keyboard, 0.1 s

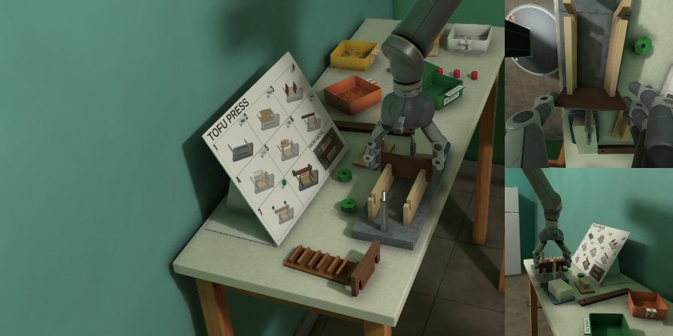R 244 921 1350, 1 100 0, -90 1 43, 114, tips 0 -67 180, 30 78 178, 0 70 180, -30 79 178. Base. Camera 1015, -7 55 83, 99 12 0

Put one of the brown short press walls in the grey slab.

> i1 x15
